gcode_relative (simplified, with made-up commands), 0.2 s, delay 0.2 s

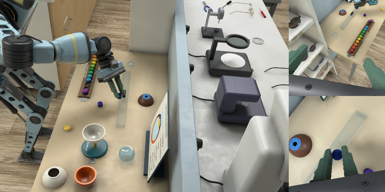R 586 -431 935, 41 -38 -83, -70 -71 -1, 20. L 411 140 1201, 46 -67 -58, -89 -38 -27, 110. Base. Camera 636 -1373 1781, 4 74 -67, 100 1 7

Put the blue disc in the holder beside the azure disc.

T1 G91 G1 X-38.5 Y29.8 Z-1.1 A0.0 B0.2 C-6.4 S11.6
